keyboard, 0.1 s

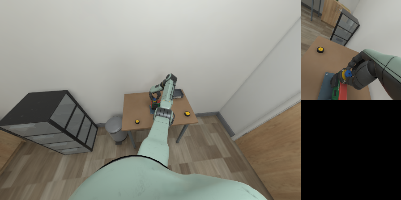R 42 693 650, 2 100 0, -96 2 29, 15, tips 17 39 148, 33 76 151, 8 69 149, -14 52 67. Base. Head -26 48. Camera 862, 0 74 67, 100 0 0

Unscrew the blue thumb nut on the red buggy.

> q3 x15 index 0 1 1
